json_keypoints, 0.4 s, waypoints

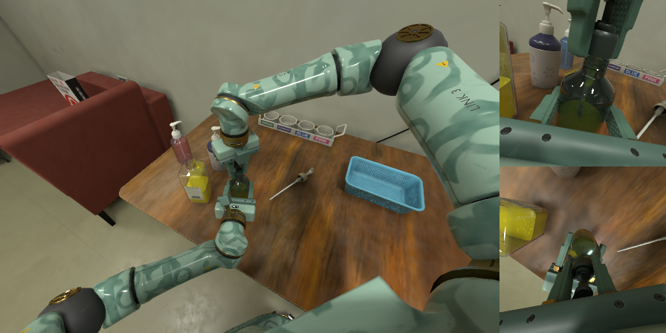R 502 -112 151, 0 0 -100, 16 -99 0, 29. L 511 -119 72, 90 -42 -13, -43 -90 -2, 62. Base. Head -20 48. Camera 168 -27 555, 63 -23 -74, -34 -94 0
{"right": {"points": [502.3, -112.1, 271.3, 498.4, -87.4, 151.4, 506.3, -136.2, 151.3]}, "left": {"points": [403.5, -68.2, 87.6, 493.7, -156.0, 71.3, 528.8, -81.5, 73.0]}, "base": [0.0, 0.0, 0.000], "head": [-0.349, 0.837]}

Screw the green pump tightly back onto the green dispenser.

{"right": {"points": [499.6, -110.1, 267.3, 495.1, -88.7, 147.3, 502.1, -132.3, 147.4]}, "left": {"points": [403.9, -69.0, 87.6, 496.0, -153.5, 71.1, 528.2, -83.6, 72.8]}, "base": [-0.6, -0.4, 0.000], "head": [-0.347, 0.837]}
